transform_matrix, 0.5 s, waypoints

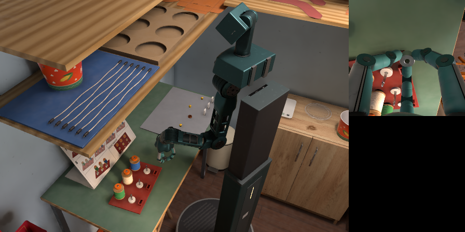R 245 229 955, 1 0 -100, -98 21 -1, 19, tips 0 -18 151, 16 9 152, -15 9 152. Base. Camera -610 916 2223, 56 -50 -66, -66 -75 1
matrix: -0.209 -0.978 0.008 0.245 -0.978 0.209 -0.003 0.229 0.002 -0.008 -1.000 0.955; gripper: 0.019; thumb: 0.000 -0.018 0.151; index: 0.016 0.009 0.152; middle: -0.015 0.009 0.152
base: 0.000 0.000 0.000

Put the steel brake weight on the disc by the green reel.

matrix: -0.191 -0.982 0.005 0.199 -0.982 0.191 0.004 0.420 -0.004 -0.004 -1.000 0.977; gripper: 0.005; thumb: 0.000 -0.006 0.146; index: 0.000 0.000 0.144; middle: -0.001 0.000 0.144
